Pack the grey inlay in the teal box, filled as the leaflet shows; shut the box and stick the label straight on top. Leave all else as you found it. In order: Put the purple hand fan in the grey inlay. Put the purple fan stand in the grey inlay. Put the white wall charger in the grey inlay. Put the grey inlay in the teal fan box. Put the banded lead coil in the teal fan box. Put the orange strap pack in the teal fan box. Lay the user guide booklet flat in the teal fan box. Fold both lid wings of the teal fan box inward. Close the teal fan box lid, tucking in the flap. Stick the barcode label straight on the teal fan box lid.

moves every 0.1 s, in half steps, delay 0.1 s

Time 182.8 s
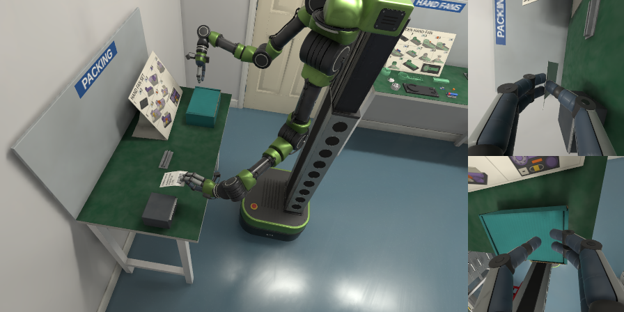C552 R470731571495598480511521597014t500484645i512514646m488515646e555687569 L467737413407503538504600500000t500506644i512493646m488493646e583701445

L488494648501500498500
L492494650
L494492649499500497500
L498492651
L501490651
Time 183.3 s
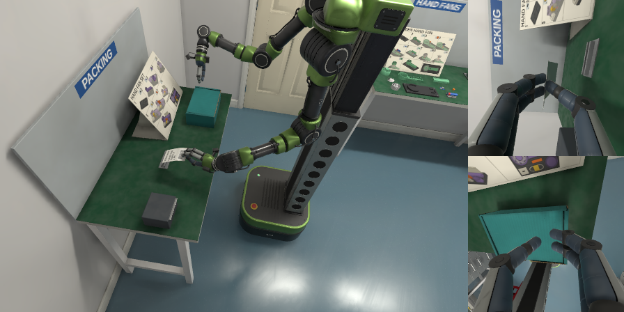C552 R470731571495598480511521597014t500484645i512514646m488515646e555687569 L465736442407505537506600499000t500506644i512493646m488493646e597699449

L505490651501500498500
L511490649
L515488650499502497500
L519488650
L524484650i500508496
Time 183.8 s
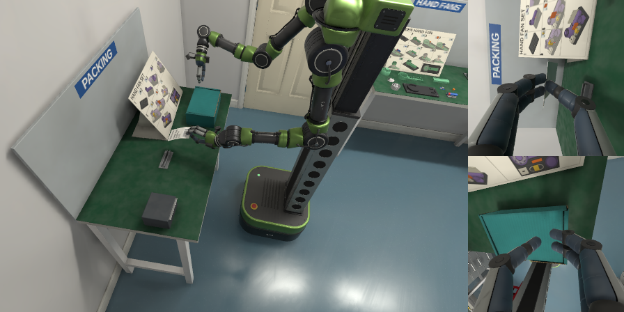C552 R470731571495598480511521597014t500484645i512514646m488515646e555687569 L468734477407507537507600499000t500506644i512493646m488493646e602699440

L528484648501500498500
L532486648
L536486646
L538488647499502497500
L540488646
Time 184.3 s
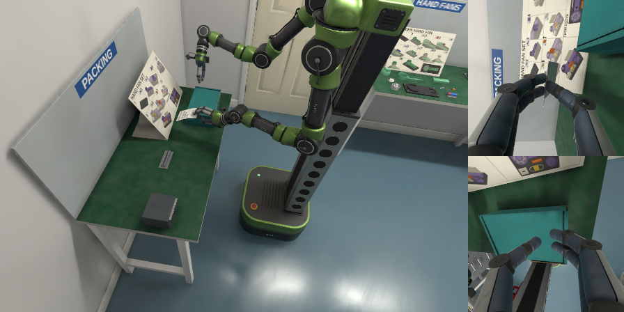C552 R470731571495598480511521597014t500484645i512514646m488515646e555687569 L474731506407508537508600499000t500506644i512494646m488493646e593700435

L541490644
L543494641501500498500
L542496635501500498500
L538498622
L532498604
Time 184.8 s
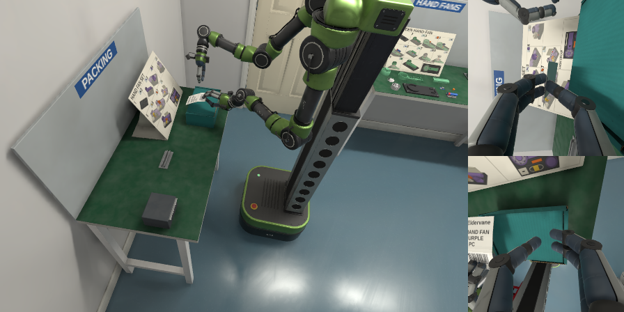C552 R470731571495598480511521597014t500484645i512514646m488515646e555687569 L482730536407509536510600499000t500506644i512494646m488493646e581701444

L525498577
L517498551
L511498525
hold
hold
